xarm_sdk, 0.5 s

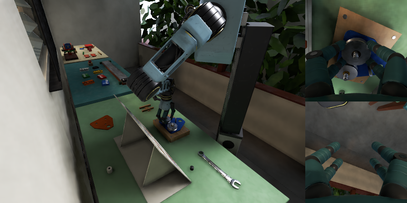R 264 -429 383, 0 0 -100, 99 -17 0, 56, tips 19 -36 130, 19 36 131, -19 36 131, -19 -36 131. L 239 101 59, 0 0 -100, -29 -96 0, 35, tips 19 26 131, 19 -25 130, -19 -26 130, -19 26 130. Base. Camera 1 823 620, 35 -79 -50, -92 -39 -2
right.set_servo_cartesian([264.3, -428.9, 383.0, 179.8, 0.1, 80.5])
right.set_gripper_position(429)
right.move_thumb(19.0, -36.4, 130.4)
right.move_index(18.6, 36.2, 130.9)
right.move_middle(-18.6, 36.1, 130.6)
right.move_ring(-18.6, -36.3, 130.6)
left.set_servo_cartesian([239.5, 100.7, 59.4, -179.9, 0.2, -17.1])
left.set_gripper_position(268)
left.move_thumb(18.5, 26.1, 130.8)
left.move_index(18.6, -25.4, 130.3)
left.move_middle(-18.6, -25.7, 130.0)
left.move_ring(-18.6, 25.6, 130.5)
base.move(0.0, 0.0, 0.0)

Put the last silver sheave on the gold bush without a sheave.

right.set_servo_cartesian([264.4, -429.0, 383.0, 179.8, 0.2, 80.5])
right.set_gripper_position(432)
right.move_thumb(19.1, -36.9, 130.4)
right.move_index(18.6, 36.4, 130.9)
right.move_middle(-18.6, 36.0, 130.6)
left.set_servo_cartesian([238.9, 100.6, 52.5, -180.0, 0.5, -17.1])
left.set_gripper_position(154)
left.move_thumb(18.1, 17.5, 129.2)
left.move_index(19.6, -11.8, 126.6)
left.move_middle(-17.6, -10.9, 125.9)
left.move_ring(-17.6, 11.7, 126.5)
